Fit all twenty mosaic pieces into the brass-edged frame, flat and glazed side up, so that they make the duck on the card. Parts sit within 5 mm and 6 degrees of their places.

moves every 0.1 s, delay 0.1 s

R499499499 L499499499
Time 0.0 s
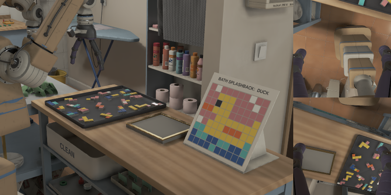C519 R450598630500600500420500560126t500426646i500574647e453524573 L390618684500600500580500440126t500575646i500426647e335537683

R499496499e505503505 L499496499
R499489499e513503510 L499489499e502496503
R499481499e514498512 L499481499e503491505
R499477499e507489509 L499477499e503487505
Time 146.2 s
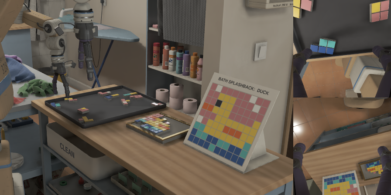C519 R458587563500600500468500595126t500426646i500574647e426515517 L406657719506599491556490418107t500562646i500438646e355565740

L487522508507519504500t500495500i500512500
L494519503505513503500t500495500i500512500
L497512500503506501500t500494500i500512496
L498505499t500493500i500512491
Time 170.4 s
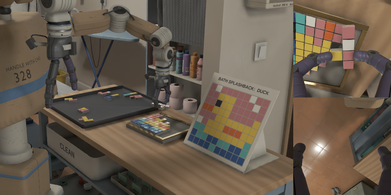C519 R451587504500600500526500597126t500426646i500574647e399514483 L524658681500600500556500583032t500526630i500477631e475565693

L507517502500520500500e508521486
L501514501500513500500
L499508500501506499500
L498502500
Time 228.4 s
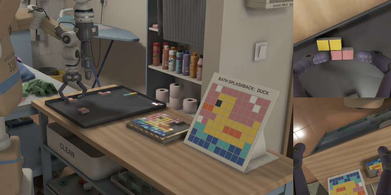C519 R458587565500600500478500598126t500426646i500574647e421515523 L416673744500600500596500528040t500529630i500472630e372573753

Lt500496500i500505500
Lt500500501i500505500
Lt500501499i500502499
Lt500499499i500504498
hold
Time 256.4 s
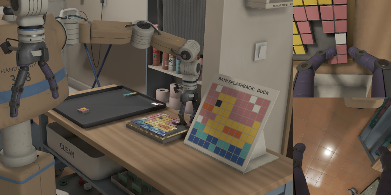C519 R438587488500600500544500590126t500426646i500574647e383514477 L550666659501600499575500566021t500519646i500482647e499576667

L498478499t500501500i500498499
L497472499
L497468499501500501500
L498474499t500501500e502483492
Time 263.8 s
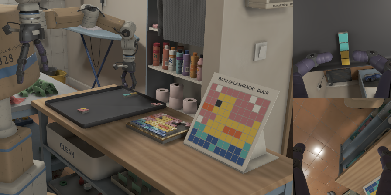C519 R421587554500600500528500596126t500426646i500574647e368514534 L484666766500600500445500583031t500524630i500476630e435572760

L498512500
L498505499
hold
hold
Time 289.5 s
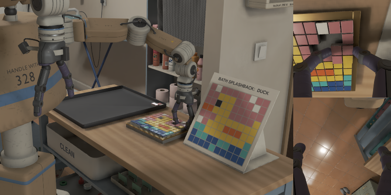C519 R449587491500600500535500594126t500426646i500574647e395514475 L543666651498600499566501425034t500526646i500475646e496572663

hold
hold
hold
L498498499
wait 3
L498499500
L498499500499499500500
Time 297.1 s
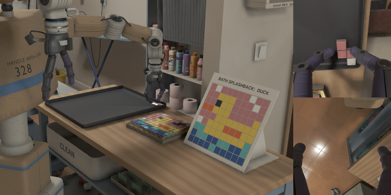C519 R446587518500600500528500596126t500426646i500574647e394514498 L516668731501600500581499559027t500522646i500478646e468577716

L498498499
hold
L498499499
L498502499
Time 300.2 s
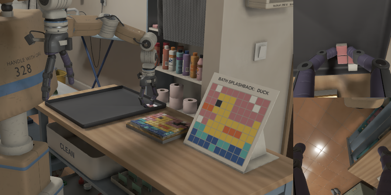C519 R446587518500600500528500596126t500426646i500574647e394514498 L509671725501600501581499559014t500515646i500484646e460577724

hold
hold
Lt500496499i500506498
Lt500499500i500501500
Lt500502500i500498500
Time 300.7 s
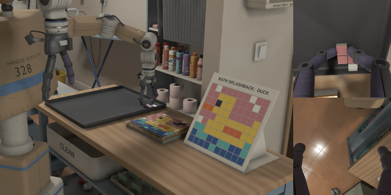C519 R447587518500600500528500596126t500426646i500574647e394514498 L509671725500600500581500559015t500516646i500484646e460577724

Lt500503500i500497500
hold
hold
Lt500502500
hold
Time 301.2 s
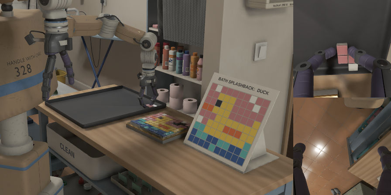C519 R446587518500600500528500596126t500426646i500574647e394514498 L509671725500600500581500559020t500518646i500481646e460577724

L498494499
L498487499t500502500
L499477499
L499467499
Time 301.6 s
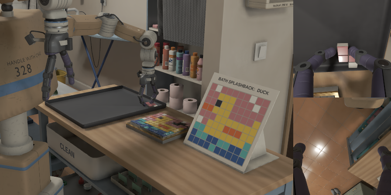C519 R447587518500600500528500596126t500426646i500574647e394514498 L509668725501600500581500559022t500520646i500481646e459576725

L498471500e499485501
L497485500i500499500
hold
hold
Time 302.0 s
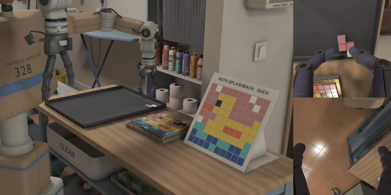C519 R446587518500600500528500596126t500426646i500574647e394514498 L508659725501600500581499559023t500521646i500481646e458571727

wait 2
Lt500503501i500497501
Lt500516504i500484504
Lt500533505i500465504
Lt500542501i500454500
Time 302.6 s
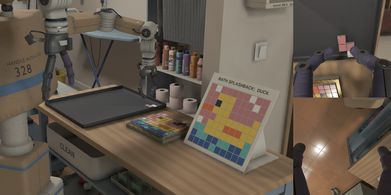C519 R446587518500600500528500596126t500426646i500574647e394514498 L508659725500600500581500559033t500525648i500476648e458571726

Lt500536497i500461496
Lt500522495
Lt500512496
hold
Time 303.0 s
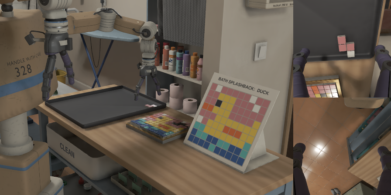C519 R447587518500600500528500596126t500426646i500574647e394514498 L508659725500600500581500559124t500571648i500430648e458571726

Lt500502499
Lt500499500
L501500499500499500500t500487500i500512500
L503504498t500487500
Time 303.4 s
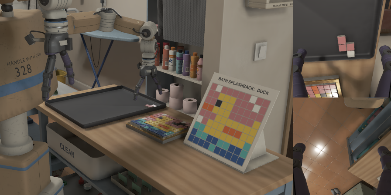C519 R447587518500600500528500596126t500426646i500574647e394514498 L508659725500600500581500559126t500575646i500427647e458571726

L506509496500498500500t500489500i500511500
L508512495500497500500t500493500i500510499
L507512495500497499500t500494500i500511500
L504509497501497499500t500494500i500511500
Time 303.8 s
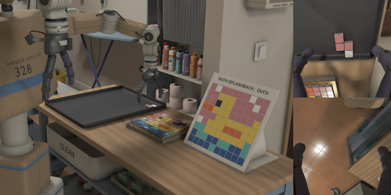C519 R447587518500600500528500596126t500426646i500574647e394514498 L511663724500600500579500561103t500560646i500441647e462573723

L501505499t500494500i500512499
Lt500493500i500511495
Lt500493500i500512490
Lt500492500i500513485
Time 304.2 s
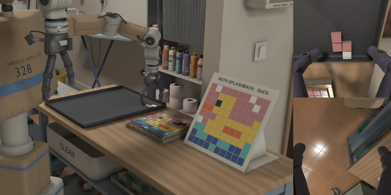C519 R446587518500600500528500596126t500426646i500574647e394514498 L513666723500600500577499564080t500552646i500456645e463575721

Lt500492496i500504493
Lt500492493i500503493
Lt500492490i500502497
Lt500493491
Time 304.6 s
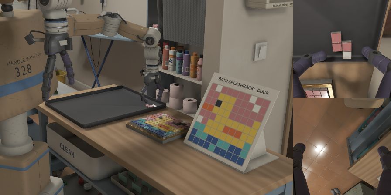C519 R447587518500600500528500596126t500426646i500574647e394514498 L513666723501600500577499564059t500542643i500466633e463575721

Lt500496495i500501499
Lt500498496
Lt500498496
Lt500497497
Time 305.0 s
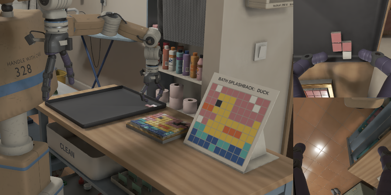C519 R447587518500600500528500596126t500426646i500574647e394514498 L513666723501600500577499564050t500535634i500469631e463575721

Lt500499502i500504499
Lt500499500i500499500
L499498499499500500500t500500499i500499500
Lt500499497
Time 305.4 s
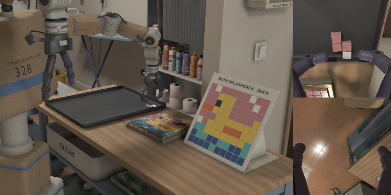C519 R447587518500600500528500596126t500426646i500574647e394514498 L513666723501600500577499564046t500533633i500470630e463575721

L498498499500500500500
L498498499
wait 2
L499509499
L499519499
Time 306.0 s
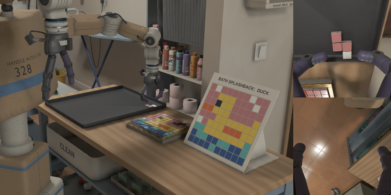C519 R446587518500600500528500596126t500426646i500574647e394514498 L513666723500600500577500564047t500532630i500469630e463575721

L499516499
L499508500
hold
L498499499
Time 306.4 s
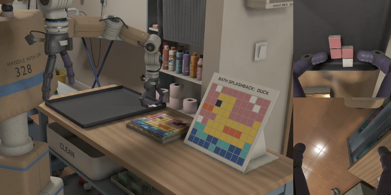C519 R447587518500600500528500596126t500426646i500574647e394514498 L513673723500600500577500564047t500532630i500469630e465578719

hold
hold
Lt500496500i500505500
hold
hold
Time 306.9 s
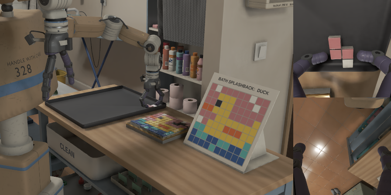C519 R447587518500600500528500596126t500426646i500574647e394514498 L513674723500600500577500564045t500531630i500469630e465578719

Lt500494500i500505500
Li500505500
Li500505500
Lt500502500i500501500
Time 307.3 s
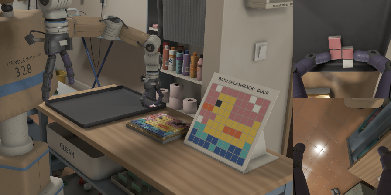C519 R446587518500600500528500596126t500426646i500574647e394514498 L513674723500600500577500564034t500525630i500475630e465578719

Lt500500499i500504498
L498497499t500499499i500505498
L498493499t500497499i500506498
L498486499t500496499
L499475499500502500500t500495498i500506498
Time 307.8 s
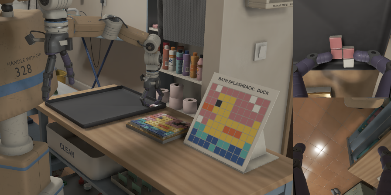C519 R447587518500600500528500596126t500426646i500574647e394514498 L513672723500600500577500564033t500526630i500477630e464578720

L500467494500504500500t500494498i500508498
L503470479500505500500i500509497
L506478463500506501500e511485486
L509487452500506501500
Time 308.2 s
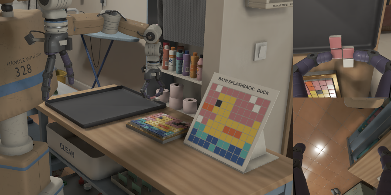C519 R446587518500600500528500596126t500426646i500574647e394514498 L514660717501600500581500559032t500526630i500477631e463572721

L509494450500504500500
L507497457500502500500
L505497468500501500500e513494480
L503495478
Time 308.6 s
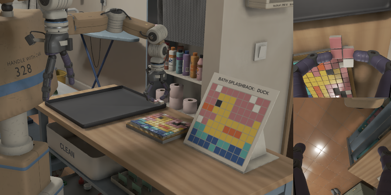C519 R447587518500600500528500596126t500426646i500574647e394514498 L518658698500600500584500554032t500526630i500477631e470570713

L501493486
hold
hold
L499498500
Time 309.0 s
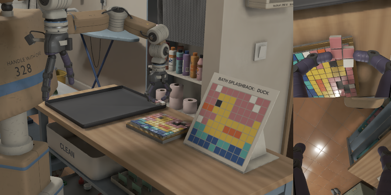C519 R446587518500600500528500596126t500426646i500574647e394514498 L519657693500600500584500554032t500526630i500477631e472567710

hold
B501499499
B506493495
B515482487
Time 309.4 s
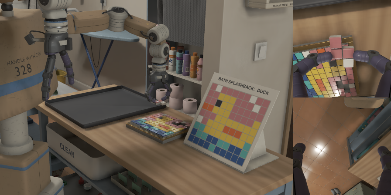C519 R446587518500600500528500596126t500426646i500574647e394514498 L520657692500600500584500554032t500526630i500477631e472567709

B523471479
B527465475
B527466476
B521474482
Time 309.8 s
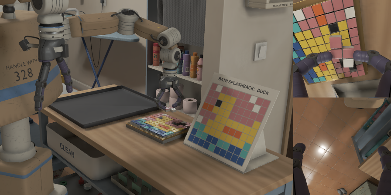C519 R447588497499600500534500594126t500426646i500574647e393515483 L531657667500600500588500548032t500526630i500477631e484567690

B512486490
hold
L498500505
hold
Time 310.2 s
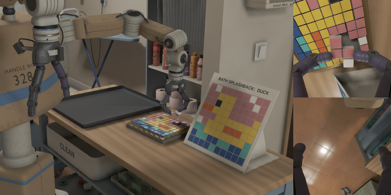C519 R446587491500600500536500593126t500426646i500574647e392514475 L535657658500600500589500546032t500526630i500477631e489567680

hold
hold
hold
hold
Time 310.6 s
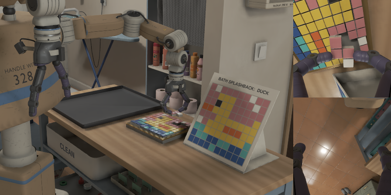C519 R447587490500600500536500593126t500426646i500574647e393514475 L535657658500600500589500546032t500526630i500477631e490567679

hold
hold
L507504500500493500500
L514511501500486500500
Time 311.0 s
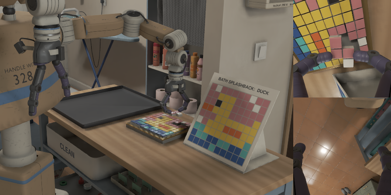C519 R447587491500600500536500593126t500426646i500574647e393514475 L536657658500600500588500547032t500526630i500477631e490567679

L511516501500484500500
L504516500500486499500
L500512500500492499500
L499507500500497499500
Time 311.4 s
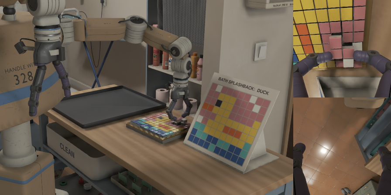C519 R447587491500600500536500593126t500426646i500574647e393514475 L540665659500600500576500565032t500526630i500477631e492572673

L499503499
L499499499
hold
hold
L498502500
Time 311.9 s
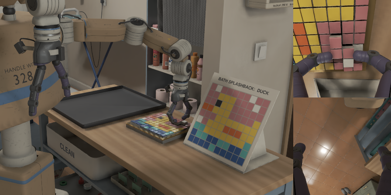C519 R447587491500600500536500593126t500426646i500574647e393514475 L540666658500600500575500566032t500526630i500477631e492574672

L498505500
L498503499
hold
hold
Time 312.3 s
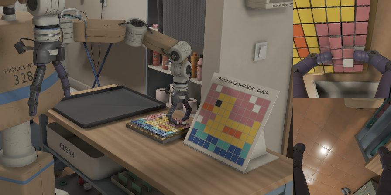C519 R447587491500600500536500593126t500426646i500574647e393514475 L540668658500600500575500566032t500526630i500477631e492575672

hold
hold
L498500500
L498502500500499501500
L498501500
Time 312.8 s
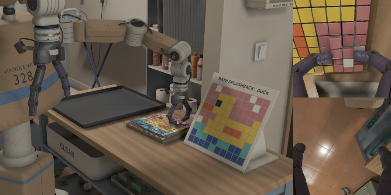C519 R447587491500600500536500593126t500426646i500574647e393514475 L540669658500600500575500566032t500526630i500477631e492575672

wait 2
Lt500495498i500507497
Lt500498499i500503499
Lt500501500i500499500
Lt500504500i500497500
